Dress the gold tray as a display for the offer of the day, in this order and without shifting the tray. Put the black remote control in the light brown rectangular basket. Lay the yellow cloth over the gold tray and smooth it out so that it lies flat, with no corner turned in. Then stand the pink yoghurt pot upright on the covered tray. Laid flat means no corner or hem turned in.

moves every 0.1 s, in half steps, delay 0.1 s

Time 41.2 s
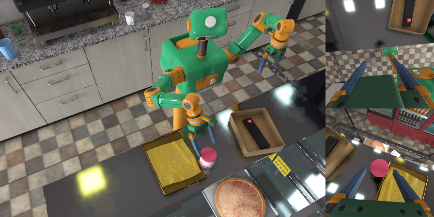C552 R539734375532588465426501433080e482706423 L618714469500600500410500457080e612679514

R513544490
R514544488
R514540488
R511534489
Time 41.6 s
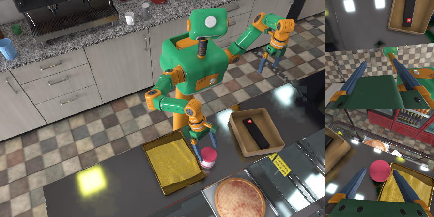C552 R542744372532588465426501433080e483709421 L618714469500600500410500457080e612679513

R508530492
R505526498
R502516501
R499506502
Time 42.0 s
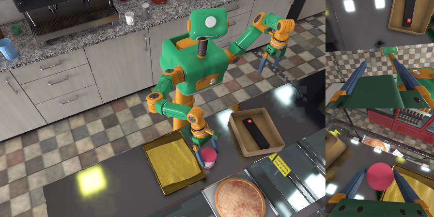C552 R543750371532588465426501433080e483712420 L618714469500600500410500457080e612679514

hold
hold
R501500503500500500478
hold
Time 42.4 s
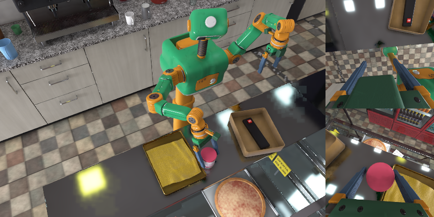C552 R544750370533588465426501433070e483712420 L618714469500600500410500457080e612679514

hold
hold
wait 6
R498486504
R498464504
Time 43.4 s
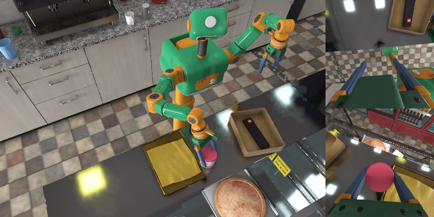C552 R544749370533588465426501433067e484711420 L618714469500600500410500457080e612679514

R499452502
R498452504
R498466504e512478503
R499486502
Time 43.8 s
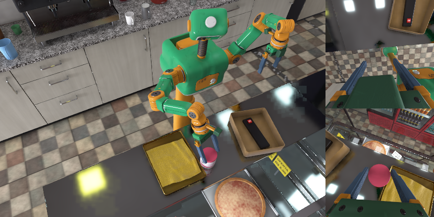C552 R543740371532588465426501433068e486707421 L618714469500600500410500457080e612678514

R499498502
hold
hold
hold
